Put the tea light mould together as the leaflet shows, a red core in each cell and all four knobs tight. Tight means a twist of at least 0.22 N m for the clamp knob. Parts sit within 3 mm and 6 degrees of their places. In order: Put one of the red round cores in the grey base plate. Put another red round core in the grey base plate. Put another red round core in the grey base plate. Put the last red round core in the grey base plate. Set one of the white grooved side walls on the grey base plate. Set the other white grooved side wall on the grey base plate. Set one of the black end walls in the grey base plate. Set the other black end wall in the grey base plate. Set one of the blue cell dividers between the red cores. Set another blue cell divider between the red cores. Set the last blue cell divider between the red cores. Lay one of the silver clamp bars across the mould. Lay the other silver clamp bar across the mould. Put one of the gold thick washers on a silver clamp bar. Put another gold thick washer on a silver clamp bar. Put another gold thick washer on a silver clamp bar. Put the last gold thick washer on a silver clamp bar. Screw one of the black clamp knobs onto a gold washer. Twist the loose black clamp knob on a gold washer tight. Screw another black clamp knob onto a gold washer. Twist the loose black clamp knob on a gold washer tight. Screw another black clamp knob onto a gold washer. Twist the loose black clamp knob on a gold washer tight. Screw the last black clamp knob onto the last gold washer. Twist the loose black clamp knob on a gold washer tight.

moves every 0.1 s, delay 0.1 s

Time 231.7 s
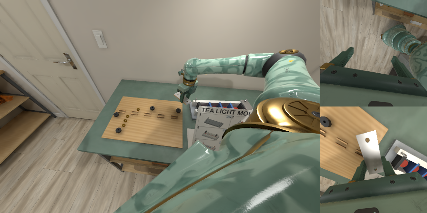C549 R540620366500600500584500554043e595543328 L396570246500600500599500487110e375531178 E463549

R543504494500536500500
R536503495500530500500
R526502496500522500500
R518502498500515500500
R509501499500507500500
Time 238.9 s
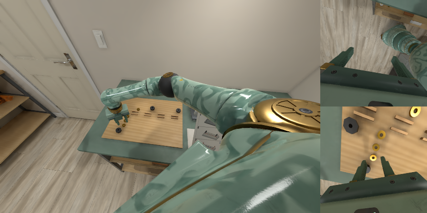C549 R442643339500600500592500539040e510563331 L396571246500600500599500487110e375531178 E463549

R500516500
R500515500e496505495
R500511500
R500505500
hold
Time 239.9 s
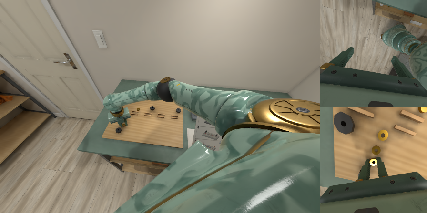C549 R442650339500600500592500539020e508567328 L396570246500600500599500487110e375531178 E463549

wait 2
R500481500
R500460500
R501444500
R504439499499501500500
R517443502499510500500
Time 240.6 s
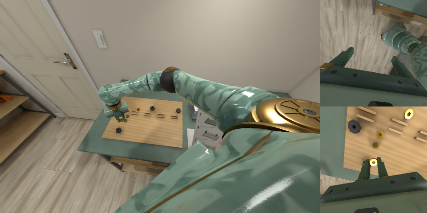C549 R442633339500600501592500539020e511559333 L396570246500600500599500487110e375531178 E463549

R533454506499519499500
R550474510499525499500
R561491512499527499500
R566500512499527499500
R566501511499527500500
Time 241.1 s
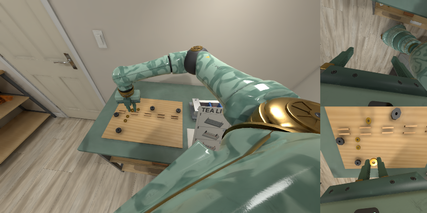C549 R464618344499600501600501502020e532545343 L396570246500600500599500487110e375531178 E463549

R566501510499527500500
R567501509499527499500e561491496
R567502508499527499500
R567501507499527499500
R567501505500527499500
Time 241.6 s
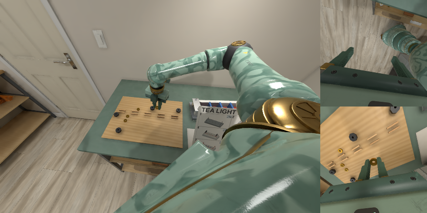C549 R499618349499600500589501455020e565541343 L396570246500600500599500487110e375530178 E463549

R567501504500527499500
R567502503499527500500
R567502503499527500500
R567502502500527499500
R567501501500527499500
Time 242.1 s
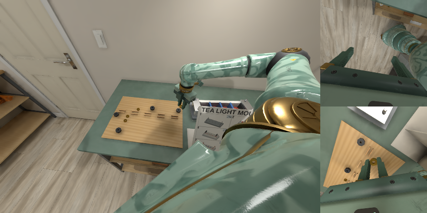C549 R534618351499600500557501418020e596541328 L396570246500600500599500487110e375530178 E463549

R567501501500526500500
R567501502500523500500
R567501502500515499500
R566501502e522501461
R566501502e518504462
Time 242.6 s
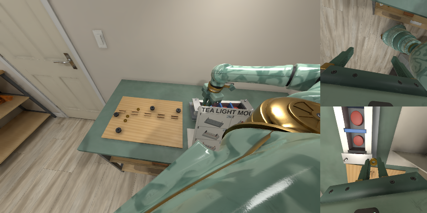C549 R569619353499600501523501403020e616541305 L396570246500600500599500487110e375531178 E463549

R565501502e513505468
R566502501e510503471
R566502501e507503477
R566501502e505505482
R565500502e503505489
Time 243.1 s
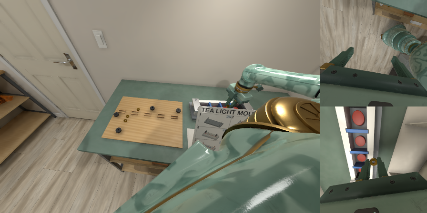C549 R604620354499600500523500403020e623543288 L396570246500600500599500487110e375531178 E463549

R565501502e501505495
R562501503e500505501
R554501503e498506505
R544500502e497505507
R532500502e498503509
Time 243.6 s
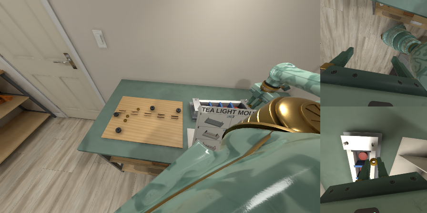C549 R636620354499600500523500403020e623545286 L396570246500600500599500487110e375530178 E463549

R521500501e498502508
R510500501
hold
hold
hold
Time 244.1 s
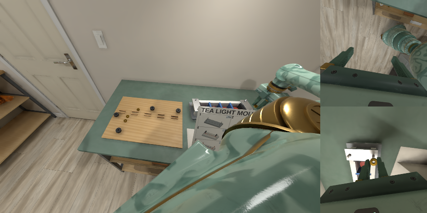C549 R643621355500600500523500403020e622547288 L396571246500600500599500487110e375531178 E463549

R500499500
hold
R500502500
R500506501
R499508502499500500500
R499508501
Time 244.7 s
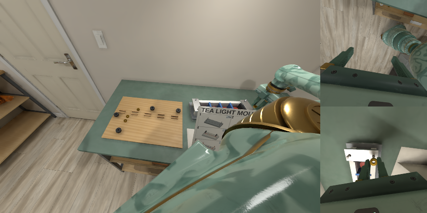C549 R643623355500600500523500403020e622548289 L396571246500600500599500487110e375531178 E463549

R500507500
R500506499
R500506500
R500507500
R500505500
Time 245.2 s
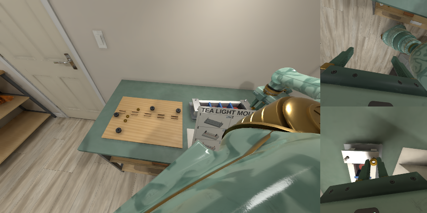C549 R643627356500600499523499403020e621549291 L396571246500600500599500487110e375531178 E463549

R500502500
hold
hold
R500503499503501496500
R499505498506501493500
R499506498505500495500
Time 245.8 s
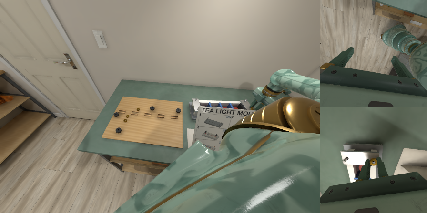C549 R643628355502600501523500403019e621549290 L396571246500600500599500487110e375531178 E463549

R500506499
R500506499497500504500
R500505500494500507500
R500502500495500505500
hold
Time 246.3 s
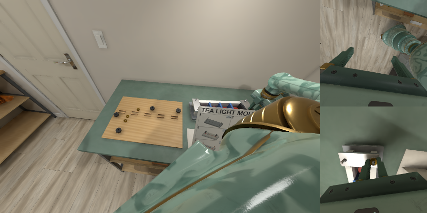C549 R643631355502600501523501403019e621550291 L396571246500600500599500487110e375531178 E463549

hold
R501501500500500500515
hold
hold
hold
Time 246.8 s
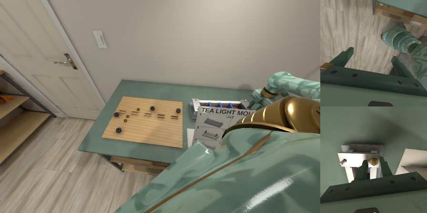C549 R643631355501600499522499403034e621550292 L396571246500600500599500487110e375531178 E463549

R500498499
R498482499e503497491
R492466499e506492487
R473465499e506488484
R452475498500500500506
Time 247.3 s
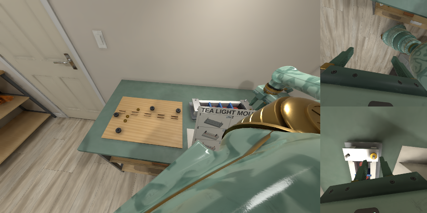C549 R640622355501600499522499403034e622547289 L396570246500600500599500487110e375530178 E463549

R439486498
R435496498e501493498
R433499498e498496507
R433500498e497495513
R432499497e495495518
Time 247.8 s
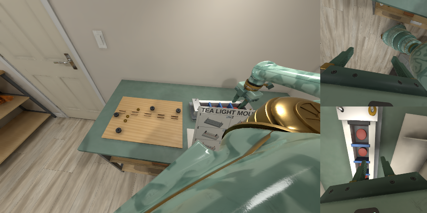C549 R608617354502600500522500403040e623542285 L396570246500600500599500487110e375530178 E463549

R432499497e493497523
R433500497499499501500e490498529
R433499498e487498534
R433499498499496501500e483499538
R433500497500492501500e479501540
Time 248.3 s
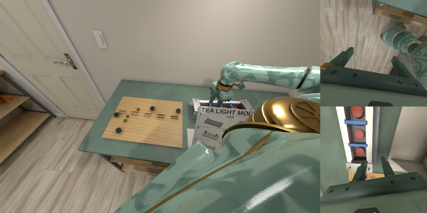C549 R573617353501600500524499403040e619541299 L396571246500600500599500487110e375531178 E463549

R433500497500485501500
R433499497500478501500
R434499497500474501500
R434499498500474501500
R434499498500474501500
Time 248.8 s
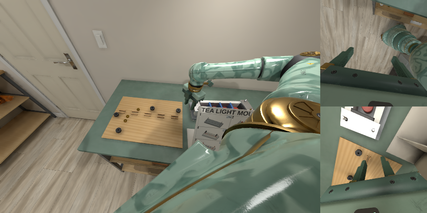C549 R538617351501600500556499417040e604541321 L396571246500600500599500487110e375531178 E463549

R434499497500474501500
R435499497500474500500e444500533
R434499498500474500500e442500528
R434498499501474501500e440501522
R435499497500474501500
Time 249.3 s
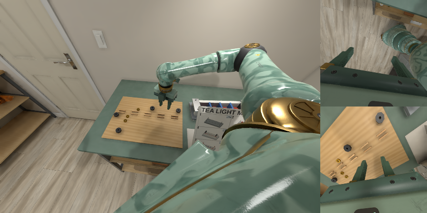C549 R503617350501600499588499452040e575542340 L396571246500600500599500487110e375531178 E463549

R435499498500474501500
R434499498501473501500
R434499498501473501500
R434499498501474501500
R435500498500474501500
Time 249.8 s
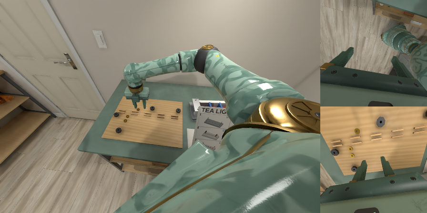C549 R468617348501600500600499499040e541545345 L396571246500600500599500487110e375531178 E463549

R438505499500475501500
R452524499501477502500
R469544500501481502500
R486551502501489501500
R496548503
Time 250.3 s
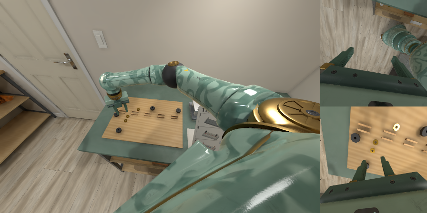C549 R443630347501600499592500538040e513555335 L396571246500600500599500487110e375531178 E463549

R501538502
R502528501
R502515502
hold
hold
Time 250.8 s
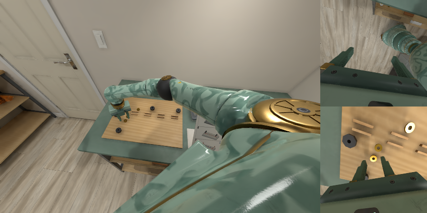C549 R442645348500600500592500539040e508565329 L396571246500600500599500487110e375531178 E463549

hold
hold
R500504499
R500508498
R500512499
R501513500
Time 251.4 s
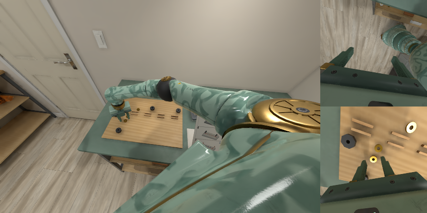C549 R442647347500600500592500539040e508566328 L396571246500600500599500487110e375531178 E463549

R501510500
hold
hold
R500499500500500500460
hold
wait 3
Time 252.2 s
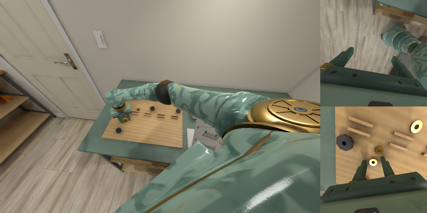C549 R442651347500600500592500539040e506569327 L396571246500600500599500487110e375531178 E463549

hold
hold
hold
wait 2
R500489500
R500479500
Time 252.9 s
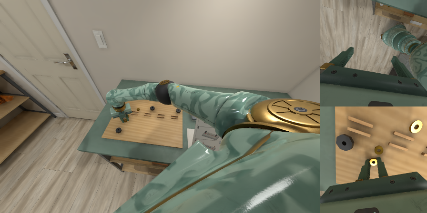C549 R442650347500600500592500539020e506569327 L396571246500600500599500487110e375531178 E463549

R501474500e507483512
R501477499
R500485499
hold
hold
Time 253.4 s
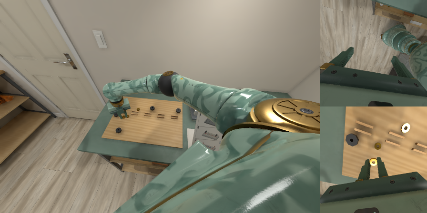C549 R442640347500600500592500539020e509562331 L396571246500600500599500487110e375531178 E463549

hold
B500499499
B497495491
B492488477
B486480460
B481472446
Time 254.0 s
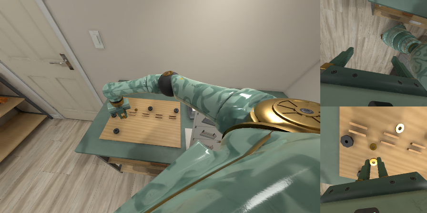C549 R443640347501600500592500539020e511562331 L396571246501600500599499487110e376531179 E463549

B477467437
B475465432
B474465430
B476466434
B479470443
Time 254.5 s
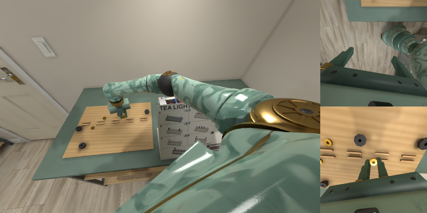C549 R442640347500600500592500539020e509562331 L396571246500600500599500487110e375531178 E463549

B484477456
B490485472
B496493488
hold
hold
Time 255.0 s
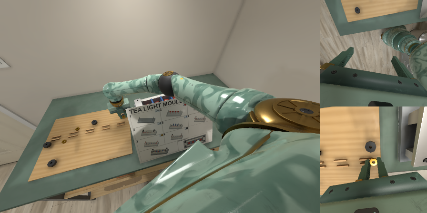C549 R442640347499600500592501539020e509562331 L396570246500600500599500487110e374531178 E463549

hold
R502499500
hold
hold
hold
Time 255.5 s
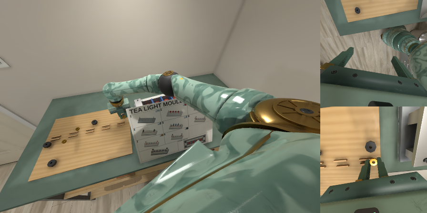C549 R442640347500600500592500539020e509562331 L396571246500600500599500487110e375531178 E463549

hold
hold
R501481500
R502462500
R508449504500503500500
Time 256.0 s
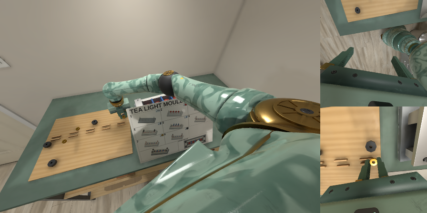C549 R442637347500600500592500539020e510561332 L396571246500600500599500487110e375531178 E463549

R518449509499507500500
R534465520499510499500
R549485529499512499500
R556497533499513500500
R557500534500514500500
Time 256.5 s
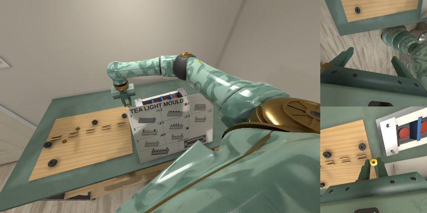C549 R455618355500600500596500526020e526549341 L396571246500600500599500487110e375531178 E463549

R557502533500513499500
R557502533500513499500
R557501533500513500500
R556502533500513500500e537495499
R556502533500513500500
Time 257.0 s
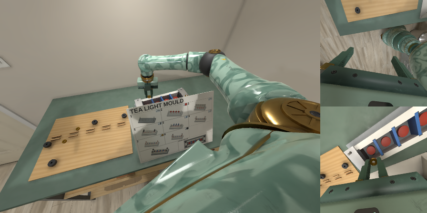C549 R485619373499600500600501502020e551549344 L396571246500600500599500487110e375531178 E463549

R556501534500513500500
R556501533500513500500
R555502533500513499500
R555502533500513499500
R553501532500512500500
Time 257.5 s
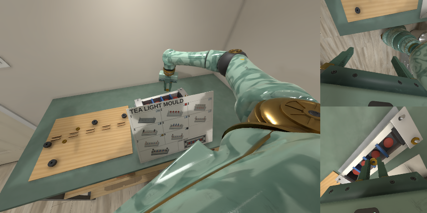C549 R515620391500600500598500478020e565548342 L396571246500600500599500487110e375531178 E463549

R547501528501511500500
R539501523501509500500
R528500517501507500500
R518500511501504499500
R509500505501502499500
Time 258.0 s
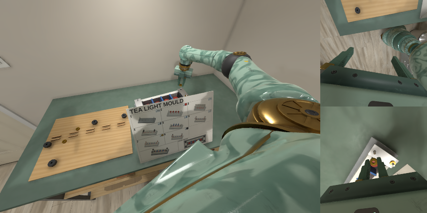C549 R537621405499600500592501461020e568549341 L396571246500600500599500487110e375531178 E463549

hold
R500499500
hold
R499500500
R498505500499500500500
R497510500
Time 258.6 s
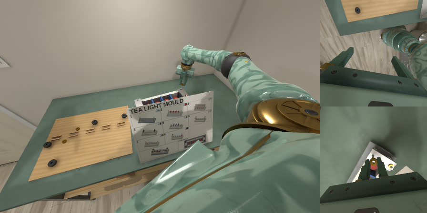C549 R540621407500600500591500459020e568550342 L396571246500600500599500487110e375531178 E463549

R497511500500500499500
R499509500
R500508500
R500507500
R500506500
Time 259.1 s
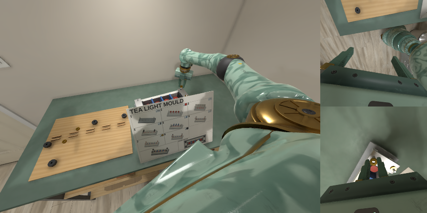C549 R539626407501600500591499459020e565552342 L396571246500600500599500487110e375531178 E463549

R500506499
R500504499
hold
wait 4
R499499500
hold
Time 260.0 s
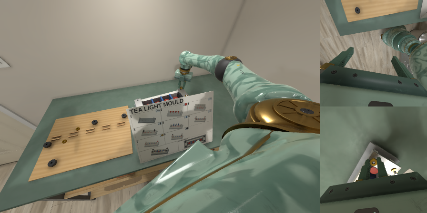C549 R539629407501600500591499459019e564553342 L396571246500600500599500487110e375531178 E463549

hold
R499502499504500498500
R499505498508500497500
R499506498506500498500
R499507498501500500500
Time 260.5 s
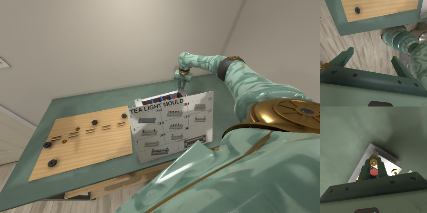C549 R539629407504600506591499459019e567553341 L396571246500600500599500487110e375531178 E463549

R499506499495500502500
R499505500492500504500
R499503500494500503500
hold
hold
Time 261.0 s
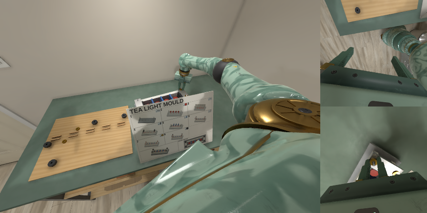C549 R539632407501600499591499459019e562555342 L396571246500600500599500487110e375531178 E463549

hold
R499501499500500500515
hold
hold
hold
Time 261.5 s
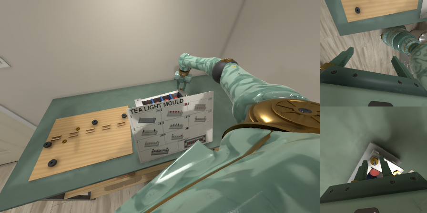C549 R538632407501600499591499459034e562555342 L396571246500600500599500487110e375531178 E463549

R501495500
R501485500
R501476499e511485501
R501474499500500501500e512484499
R501480499
